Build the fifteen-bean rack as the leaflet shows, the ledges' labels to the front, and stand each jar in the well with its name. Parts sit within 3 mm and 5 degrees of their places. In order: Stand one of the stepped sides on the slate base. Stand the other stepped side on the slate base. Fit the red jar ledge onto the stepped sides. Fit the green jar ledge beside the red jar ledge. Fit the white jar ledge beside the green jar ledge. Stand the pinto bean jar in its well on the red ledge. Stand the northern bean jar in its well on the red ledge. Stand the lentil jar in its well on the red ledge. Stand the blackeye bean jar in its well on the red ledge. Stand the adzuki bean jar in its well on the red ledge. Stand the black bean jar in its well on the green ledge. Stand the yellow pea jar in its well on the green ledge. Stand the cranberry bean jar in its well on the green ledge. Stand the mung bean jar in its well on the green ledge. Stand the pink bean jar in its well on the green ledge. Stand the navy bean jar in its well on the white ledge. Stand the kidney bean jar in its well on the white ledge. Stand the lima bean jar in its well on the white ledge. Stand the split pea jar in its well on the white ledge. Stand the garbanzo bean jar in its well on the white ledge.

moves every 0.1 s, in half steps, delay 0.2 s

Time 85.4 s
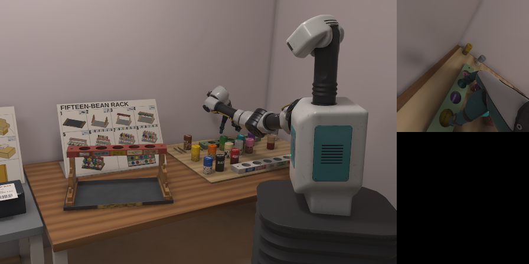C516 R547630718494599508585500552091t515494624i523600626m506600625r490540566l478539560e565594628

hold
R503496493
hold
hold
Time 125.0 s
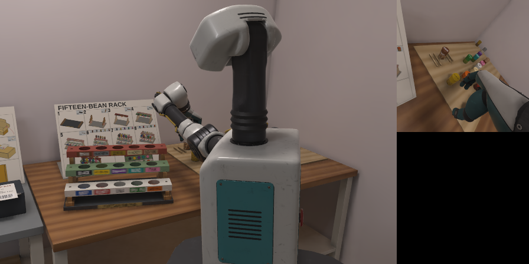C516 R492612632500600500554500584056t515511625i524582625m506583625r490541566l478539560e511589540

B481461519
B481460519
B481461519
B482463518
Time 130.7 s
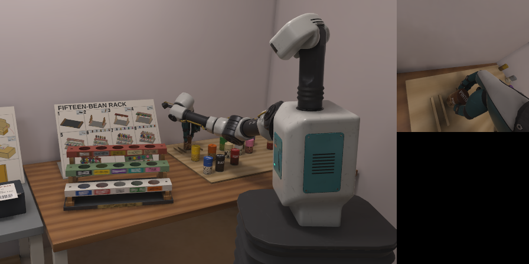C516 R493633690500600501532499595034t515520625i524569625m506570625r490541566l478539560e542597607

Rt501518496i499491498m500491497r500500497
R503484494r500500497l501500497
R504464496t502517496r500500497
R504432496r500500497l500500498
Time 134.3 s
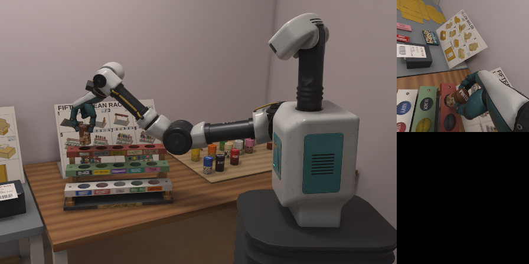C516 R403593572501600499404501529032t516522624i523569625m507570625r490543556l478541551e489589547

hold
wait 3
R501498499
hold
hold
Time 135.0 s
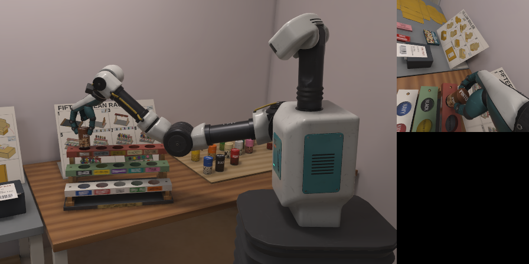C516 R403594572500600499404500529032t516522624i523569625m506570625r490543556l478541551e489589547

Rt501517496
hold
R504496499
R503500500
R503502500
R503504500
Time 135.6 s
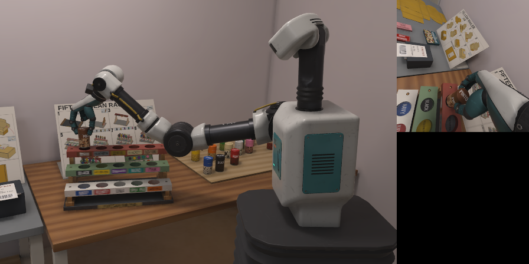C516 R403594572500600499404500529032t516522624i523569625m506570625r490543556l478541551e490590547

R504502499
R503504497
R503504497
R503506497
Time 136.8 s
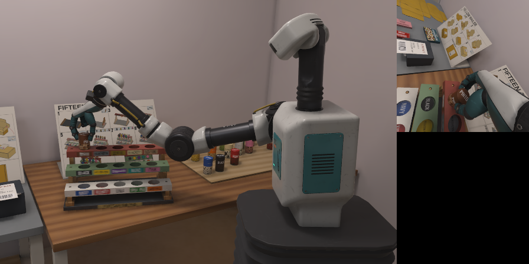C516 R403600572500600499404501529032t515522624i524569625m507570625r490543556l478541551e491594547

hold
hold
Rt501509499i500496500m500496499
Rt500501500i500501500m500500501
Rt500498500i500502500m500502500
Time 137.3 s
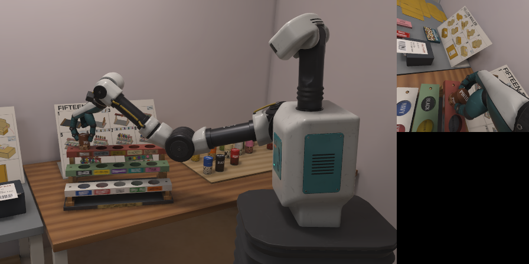C516 R403600572500600499404500529034t515521624i524570625m507570625r490543556l478541551e491594547

Rt500496500i500504500m500504500
Ri500504500m500504500
Rm500503500
Ri500502500m500503500r500499502l500499503
Ri500502500r500498506
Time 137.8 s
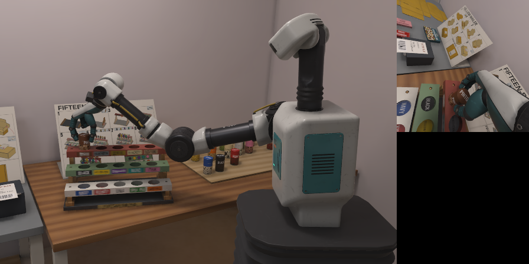C516 R403601572500600499404501529042t515518624i524574625m507574625r490543556l478541551e491594547

R503484497r500498504l501498504
R503464497r500497504l501499504
R503446497t500494500i500507500m500506500r500498504l501499504
R504440499l500500504
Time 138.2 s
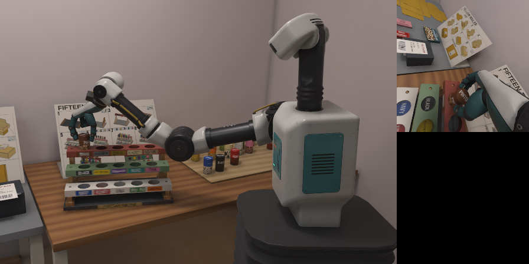C516 R403598572500600499404501529044t515517624i524576625m507576625r490540561l479539556e490592547

R504452499l500500502
R503472497r500501501l500500501
Rr500501501
Rr500501501
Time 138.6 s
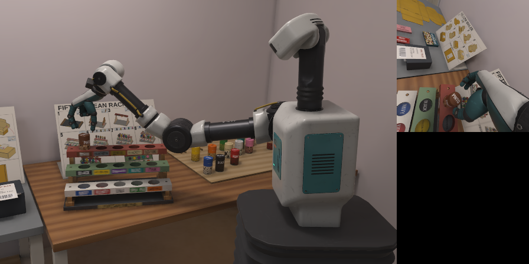C516 R403589572500600499404501529055t515512624i524582625m507582625r490539564l479539559e489586547

Rr500500501
Rr500500501
B497497495
B493491485
B488485474
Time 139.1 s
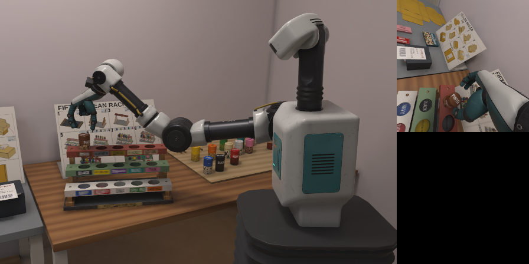C516 R403589572500600499404501529056t515511624i524582625m507582625r490540566l479539559e489586548

R508496509499500501500 B483479465
R507496504 B478474457
B474471449
B472468443
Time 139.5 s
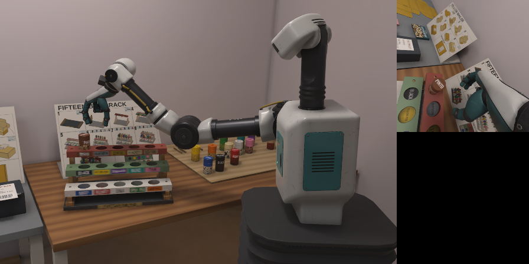C516 R417589595500600499407500538056t515511624i524582625m507582625r490540566l479539559e503586566

B470466440
B469465439
B468465437
B470467440
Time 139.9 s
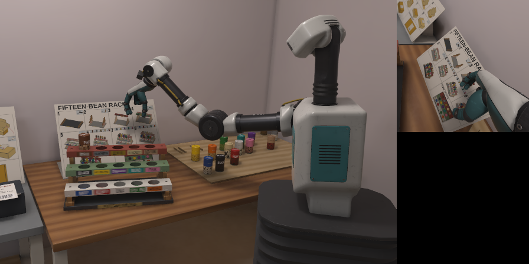C516 R450589636500600499415501553056t515511624i524582625m507582625r490540566l479539559e531586592

B472468444
B475471450
B479475457
B484480466
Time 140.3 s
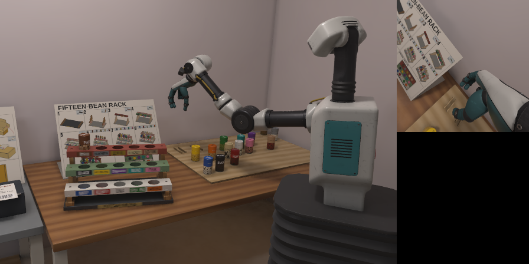C516 R491589671499600499426500567056t515511624i524582625m507582625r490540566l479539559e561586613

B488486475
B493492486
hold
hold
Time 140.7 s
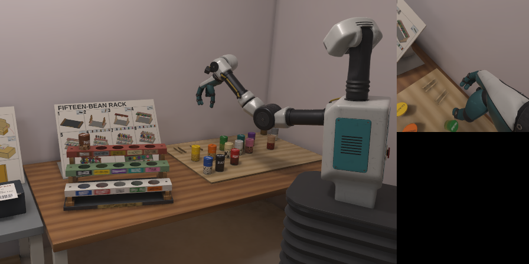C516 R515589686499600499433500574056t515511624i524582625m507582625r490540566l479539559e576586620

hold
hold
hold
hold
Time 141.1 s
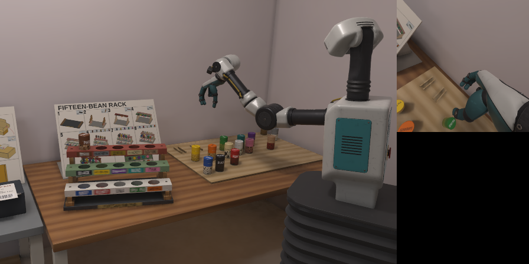C516 R515589686500600499433501574056t515511624i524582625m507582625r490540566l479539559e576586620

hold
hold
R519502507501504498500
R540510520501510496500
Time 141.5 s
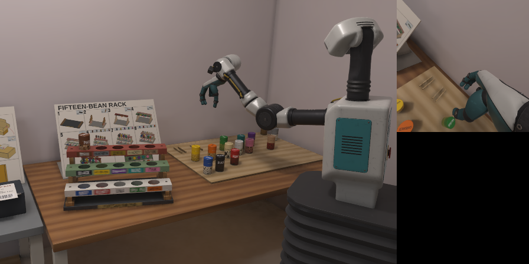C516 R516589686500600499433500574056t515511624i524582625m507582625r490540566l479539559e576586621

R565520535502516494500
R581526544504520495500
R590526551504522493500
R590528551502522492500
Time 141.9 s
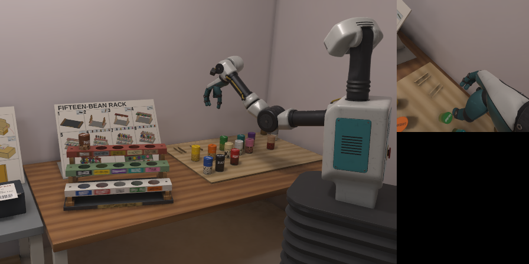C516 R525593692502600500439502579056t515511624i524582625m507582625r490540566l479539559e582591625

R588528548502522492500
R588528548502522492500
R590528549502522492500
R591528551502522492500
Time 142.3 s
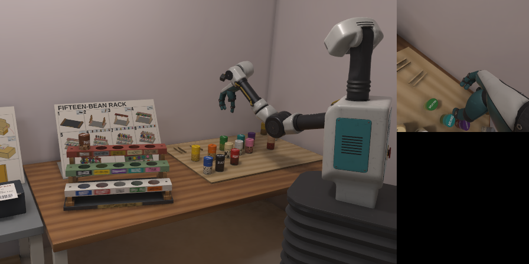C516 R543599703507600501452502588056t515511624i524582625m507582625r490540566l479539559e592597631

R590528551504522493500
R590528551505524491500
R588528550502522492500
R588526550502522492500
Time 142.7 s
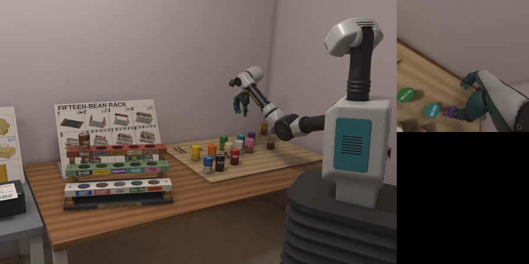C516 R562606714513599501467503594056t515511624i524582625m507582625r490540566l479539559e603601636

R590528551504522493500
R590528551505522491500
R590528551504522493500
R590528549502522492500
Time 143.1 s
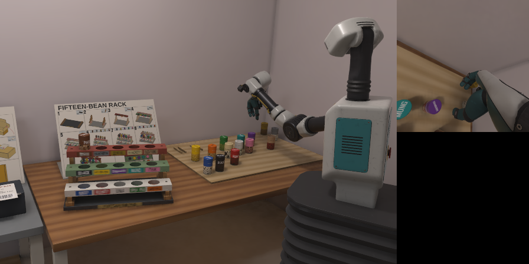C516 R580612725518598501483503598056t515511624i524582625m507582625r490540566l479539559e613601641

R590528549504524493500
R586526548504522493500
R568520538504516493500
R551512525502512494500
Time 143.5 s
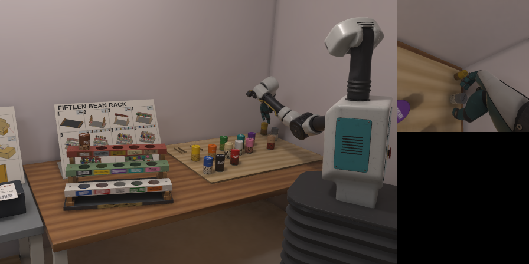C516 R599619737523597499499501600056t515511624i524582625m507582625r490540566l479539559e619598644

R526504512
hold
hold
hold
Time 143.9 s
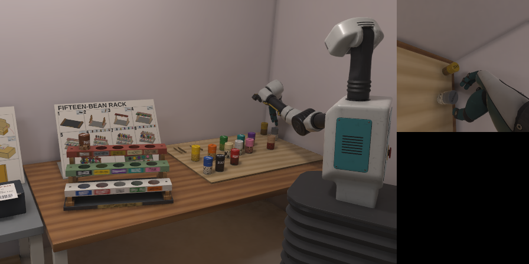C516 R608622742526597498506501600056t515511624i524582625m507582625r490540566l479539559e619595645

hold
R501512496502500501500
R501530496
R501542496
R501542496500502500500t500505500i500495500m500495500
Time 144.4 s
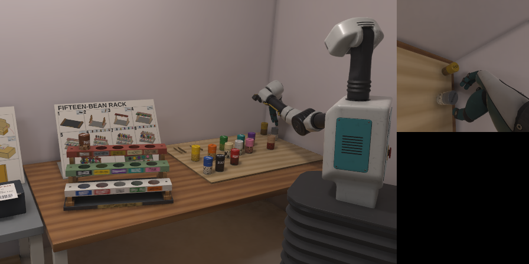C516 R607624742526597499506500600056t515511624i524582625m507582625r490540566l479539559e620597644

R501534496
R502522494t500505500i500495500m500495500
R502508494t500504500i500495500m500495500
Rt500504500m500495500
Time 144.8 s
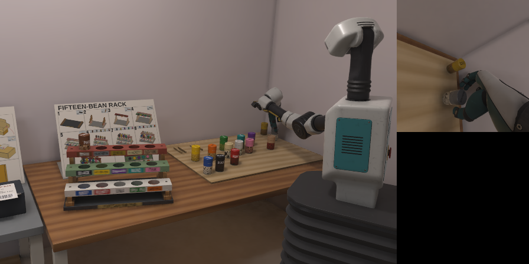C516 R607632742526597498507500600048t515515625i524578625m507578625r490540566l479539559e620600643

Rt500504500i500496500m500495500
Rt500504500i500496500m500495500
Rt500504500i500496500m500495500
Rt500505500i500496500m500499500
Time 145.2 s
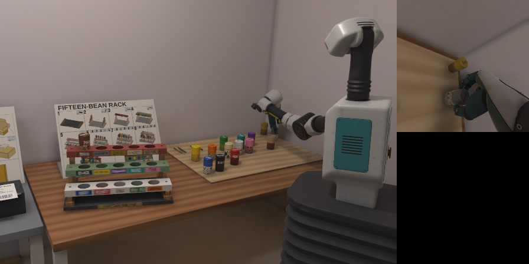C516 R607633742526597498507500600038t515520625i524573625m507572625r490540566l479539559e620600643

Rt500500499i500496501
Rt500504499i499499500m500497499
Rt501511498i499497499m500493498r500501498l500500499
Rt501518496i499494498m499491497r500500497l501500497
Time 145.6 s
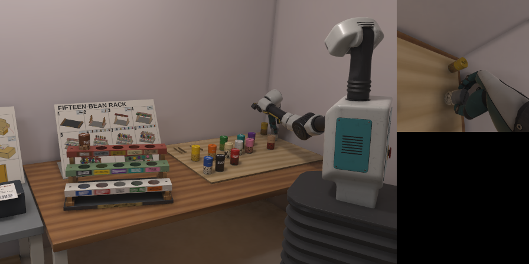C516 R607633742526597498507500600035t515520624i524570626m507571626r490540566l479539559e620600643

Rt501519496i499493498m499491497r500500497
Ri499492498m499490497r500500497l501501497
Rm500490497r500500497l501500498
R502494494r500500497l500500498
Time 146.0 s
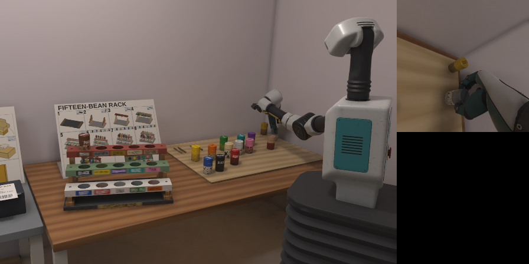C516 R607634742526597498507500600032t516523624i524570625m506570625r490540562l479539556e620600643

Rr500500497l500500498
hold
Rt500517496r500501497l500501498
hold
hold
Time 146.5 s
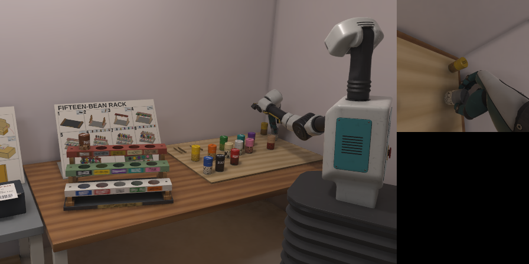C516 R607633742526597498507500600032t515522624i524570625m506569625r490541558l479540553e620600643

R502472494r499501499l500501499
R500446494
R491416489502502501500
R479398479500506500500r500502499l500501499
R469388470500508500500
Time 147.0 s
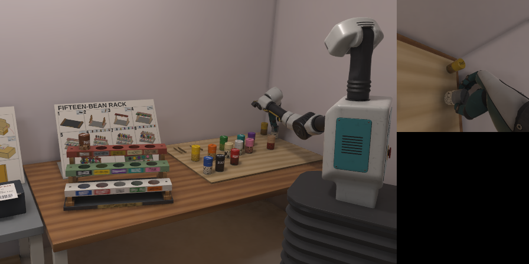C516 R607627742526597498507500600032t515522624i524570625m506569625r490542557l478541552e620598644

R462386466500510500500
R460386464500510500500
R460392464500510500500
R469412470500508500500
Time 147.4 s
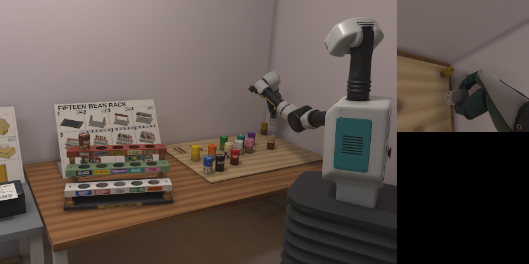C516 R600605736525597497513499599032t515522624i524570625m506569625r490543556l478542551e610588644

R477434479500506500500
R489462487
hold
hold
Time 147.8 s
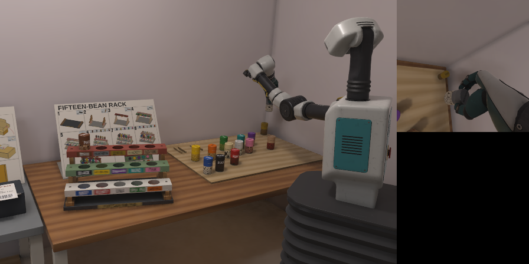C516 R594589732525597496518499598032t515522624i524570625m506569625r490543556l478542551e603579643

hold
hold
hold
hold
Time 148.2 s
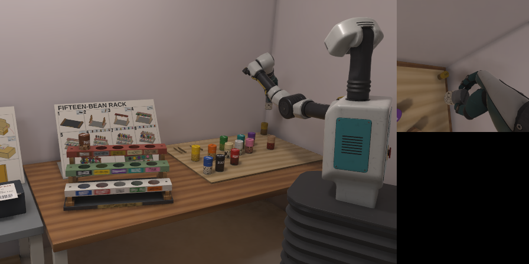C516 R594589731525597496518499598032t515522624i524570625m506569625r490543556l478542551e603579643

R501498496t499517496m500491497
hold
hold
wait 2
B501502505
